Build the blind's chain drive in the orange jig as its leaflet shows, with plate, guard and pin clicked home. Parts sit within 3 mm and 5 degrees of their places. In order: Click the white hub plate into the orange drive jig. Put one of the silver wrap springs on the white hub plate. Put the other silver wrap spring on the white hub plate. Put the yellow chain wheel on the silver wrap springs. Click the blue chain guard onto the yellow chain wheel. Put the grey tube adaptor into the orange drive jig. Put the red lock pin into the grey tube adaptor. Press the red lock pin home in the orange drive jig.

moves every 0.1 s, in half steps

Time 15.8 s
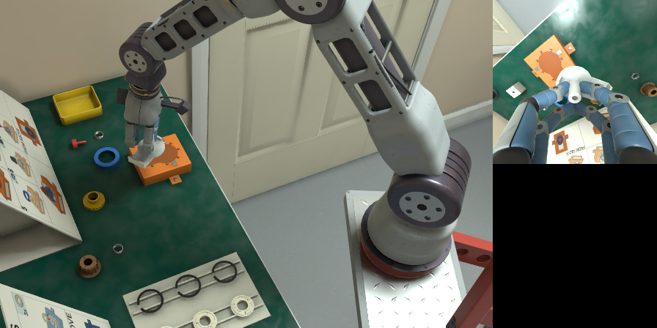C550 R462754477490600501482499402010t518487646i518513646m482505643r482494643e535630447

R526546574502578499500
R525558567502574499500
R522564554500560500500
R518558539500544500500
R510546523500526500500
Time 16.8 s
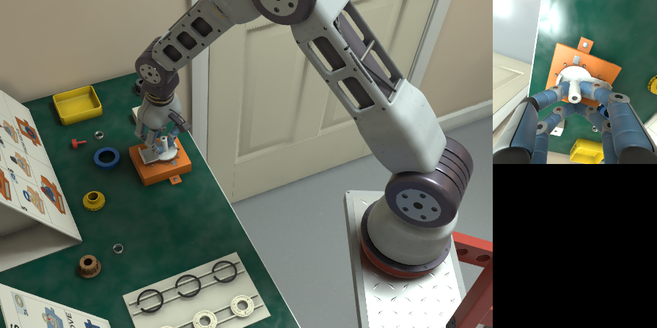C550 R468772492493600507432500427010t518487646i518513646m482505643r482494643e528639459

hold
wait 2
R501502502504500505500t500511496i500484494m500492497r500507497
R502502503505500506500t500510496i500486495m500494498r500506498
R502506503504500505500t500509496i500487495m500495498r500504498
R500508503t500508497i500488495m500496498r500503499
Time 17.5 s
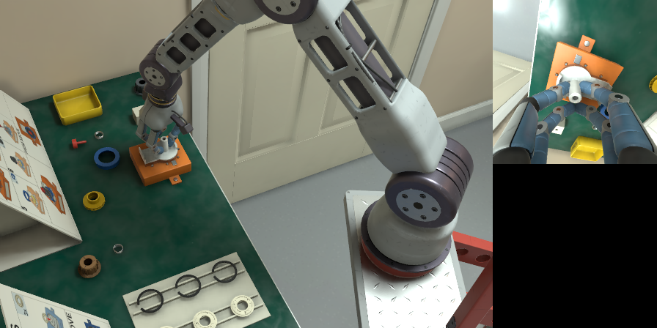C550 R468772492490599509432500426011t518487646i518514647m482506644r482494644e528639458

R500512500i500489495m500497498
R500514500t500507497i500489496m500497499r500503499
R500516500i500490496m500498499r500502499
R500516500
R500518500t500507498
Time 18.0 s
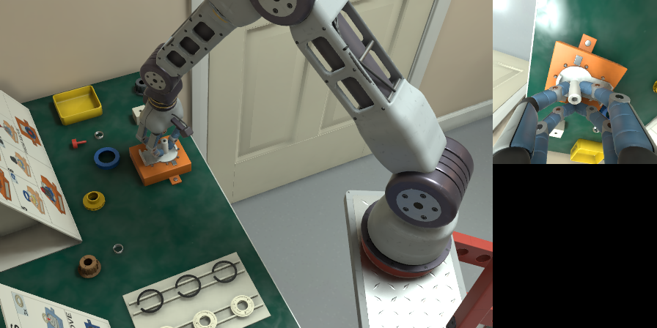C550 R468775492490599509432500426011t518487646i518514646m482506644r482493644e527640459

R500522500i500491497
R500526500
R500528500t500506498
hold
Rm500498499
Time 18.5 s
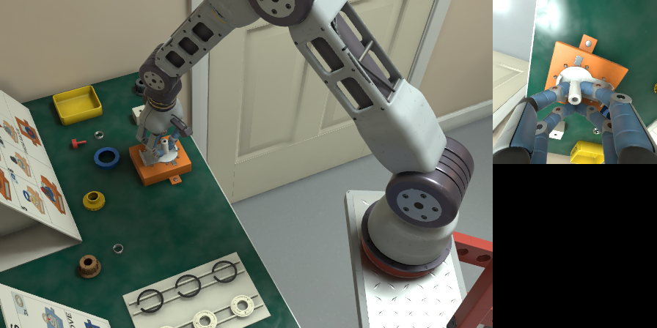C550 R468775492491599508432500426011t518487645i518514645m482507644r482493644e527641459

R500520500t500506499
R500514500
R502506499
R500498500
R500492500
R500490500
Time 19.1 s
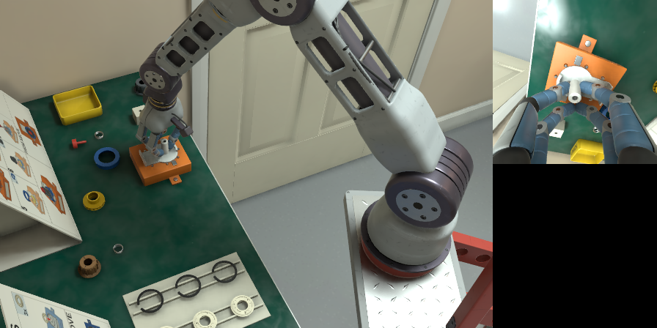C550 R468774492491599509432500426011t518487647i518514646m482507644r482493644e527640459

Rr500501500
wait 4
R500500500t500503499i500495499m500499500
R500502500t500501500i500499500m500500501r500501500
Rt500499500i500501500m500501500r500499500
hold
Rt500499500i500501500m500501500r500498500
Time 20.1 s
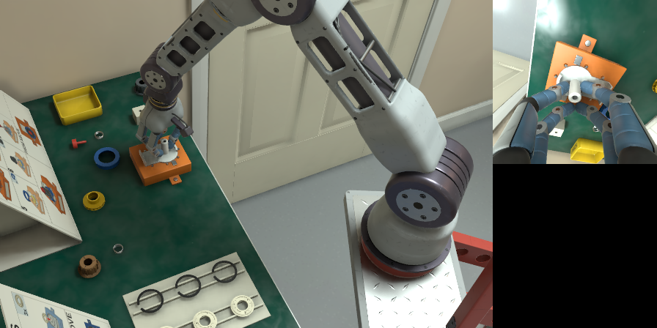C550 R468774492490599509432500426015t518485647i518516647m482508644r482492645e528640459

R500500500t500499500i500501500m500502500r500498500
R500494500t500495499i500505499m500506500r500494500
R500482500500502500500t500494499i500506499m500510501r500491501
R498460501500504500500t500496500i500504500m500510502r500491502
R494438502500510500500r500493501
R488418504500526500500m500504501r500496501
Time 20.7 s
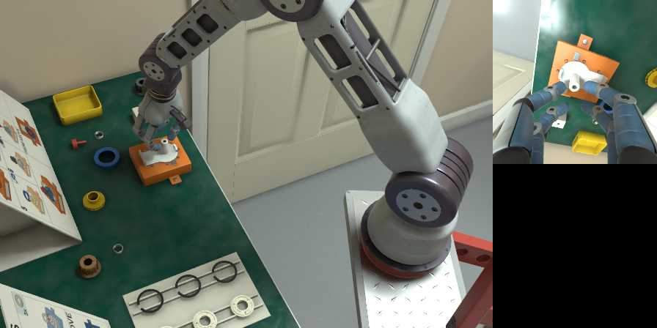C550 R468767493490599509430500429026t518479647i518521647m482518646r482482646e531636457

R481410508499542498500
R472418510498558497500
R466436512498572497500m500501500
R463460514498582497500r500499500
R462478517497586500500
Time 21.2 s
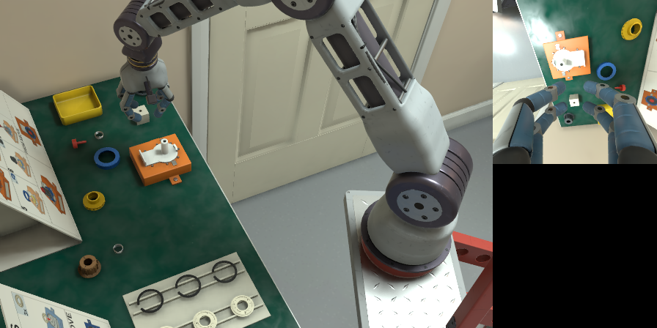C550 R461748495498599511403500476026t518479647i518521647m482520646r482480646e533633454

R461494516497588500500
R463500514496588501500
R461508516496586501500
R462512517497586502500
R462518517498588501500
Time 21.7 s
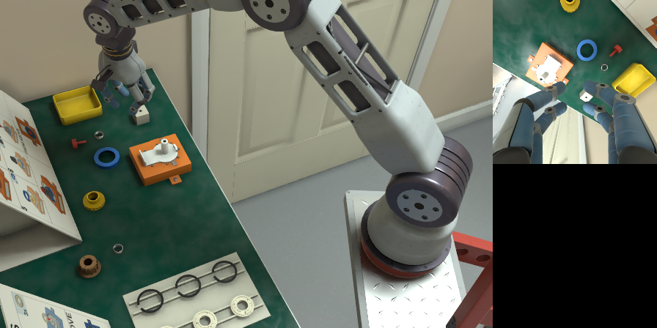C550 R451748499504600506414500551026t518479647i518521647m482521646r482479646e524643458

R464522516500588503500
R464526516500586503500
R464528516498586504500
R464532516499588506500
R464534516501588504500
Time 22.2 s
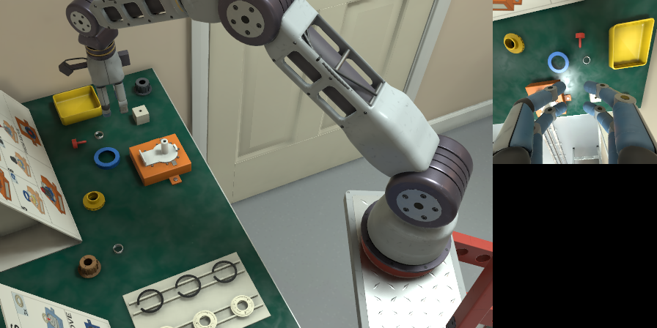C550 R442755503504600501476500597026t518479647i518521647m482521646r482479646e516655463

R463538514501586504500
R466542515501586504500
R467546513504584505500
R469550512502576503500
R475548510502560503500
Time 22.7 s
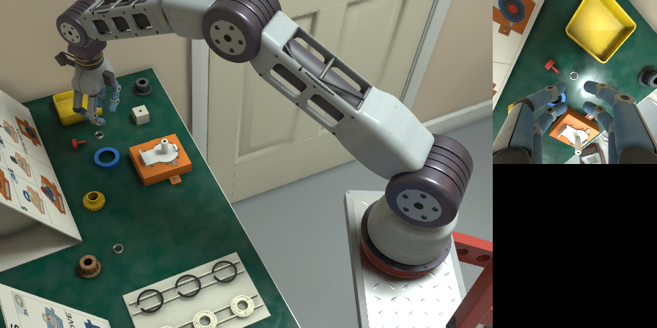C550 R433766506501600500548500587026t518479647i518521647m482521646r482479646e510668467

R482540507502542503500
R490526503501522502500
R496514501
hold
R500502500
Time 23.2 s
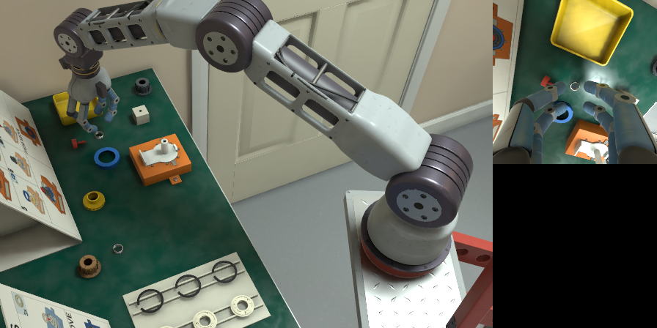C550 R430772507500600500565500576026t518479647i518521647m482521646r482479646e508673468

hold
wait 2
Rt500505501i500498502m500498502r500503502
Rt500527500i500497506m500495506r500506505
Rt500547493i500491507m500491508r500509508
Rt500550485i500488505m500494507r500511506
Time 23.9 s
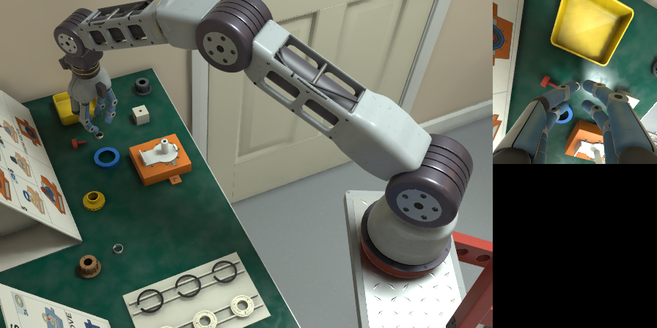C550 R430772507500600500565500576000t519506648i518520653m482518653r482482652e508673468

Rt500533484i500490503m500492502r500508503
Rt500525484m500495500
Rt500513491i500489499m500495499r500504500
Rt498506495i500480495m500495497r500505497
Rt491498498i500475484m500493486r500506485
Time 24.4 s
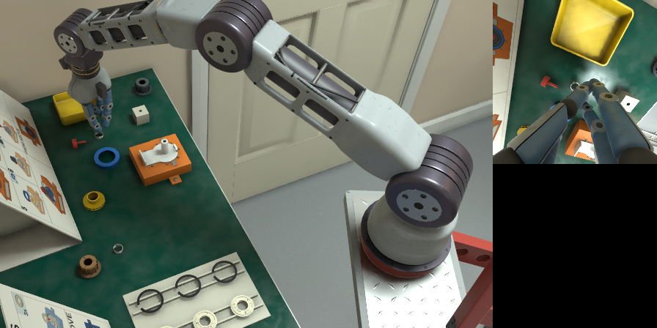C550 R430772507500600500565500576000t518520645i518529657m482509655r482492655e508673468

Rt486485501i500478466m500494467r500501467
Rt485483500i500484458m500502459r500498459
Rt492485501i500491463m500505467r500496470
Rt496491500i500502484m500506483r500496483
Ri500505497m500504497r500496497
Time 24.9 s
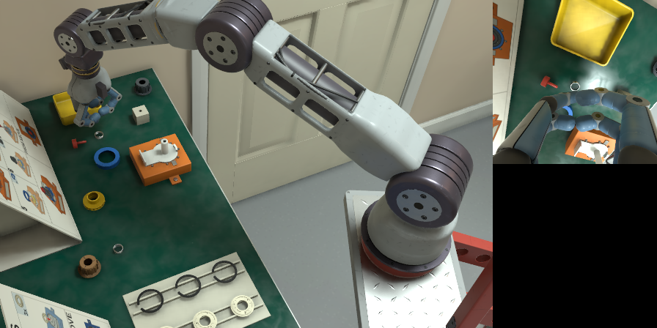C550 R430772507500600500565500576000t502500646i518510612m482509610r482491612e508673468

Rt499498500i500502497m500502498r500498497
Rt499500500
R502508499i500500497
R504518499r500500499
R504528499t500501501
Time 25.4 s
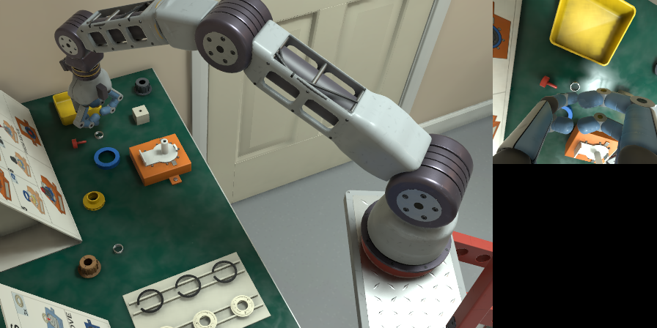C550 R430774507500600500565500576000t500499646i518512609m482511608r482489609e507674468

R503532500t500500502i500499499
R502534499t500500501
R502530499t500501500
R500524500
R500518500
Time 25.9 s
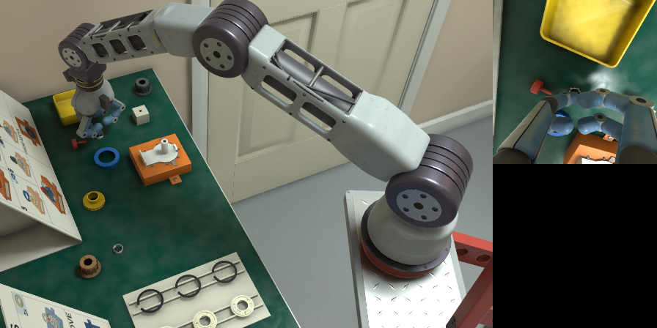C550 R431782507500600500565500576000t500500647i518511608m482511608r482489608e506678469

R504508502
R509502505
R517500509
R523500513
R530500515
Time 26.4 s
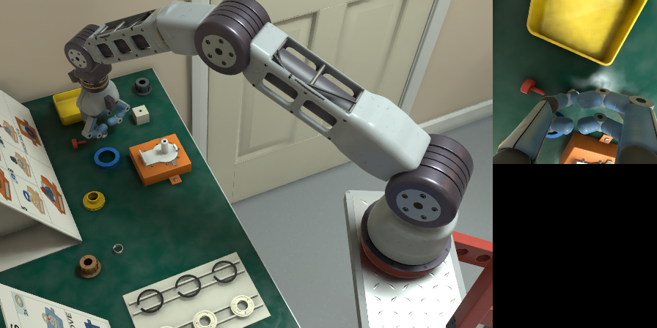C550 R434783509500600500564500576000t500500647i518511608m482511608r482489608e507676470

R530500515500502500500
R522500511
R513500507
R507498502
R503494500
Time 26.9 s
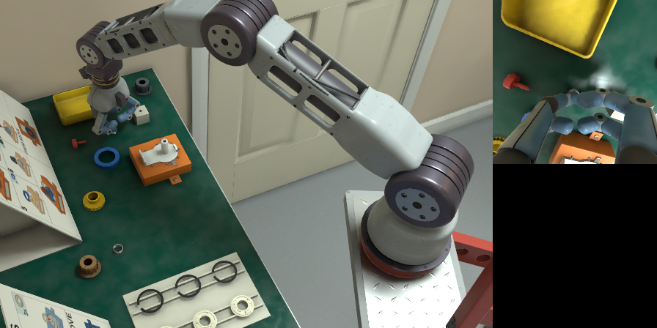C550 R439783511500600500565500576000t500500647i518511608m482511608r482489608e510673471

R500484500
R498472501
R500460500
R500458500
R500464500
